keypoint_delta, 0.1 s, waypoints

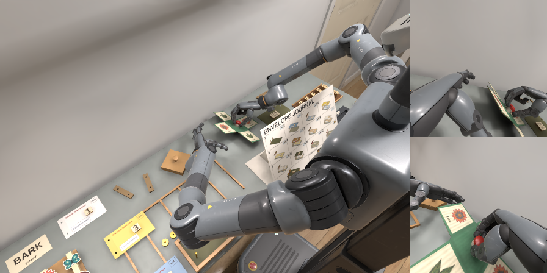R 142 903 834, -36 88 -31, -87 -20 45, 18, tips 17 30 123, 25 63 124, 6 66 124, -14 43 56. L 29 885 731, 70 43 56, 64 -4 -77, 96, tips 17 37 107, 32 -130 106, 6 -131 107, -20 -130 104. Base. Camera 964, -1 77 64, 100 2 0

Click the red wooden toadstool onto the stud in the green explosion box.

R524507521454469476481471465t503528489i499490496m500483492r500499500 L500500500499499500499498500t500500500i500500500m500500500r500500500 B500500500
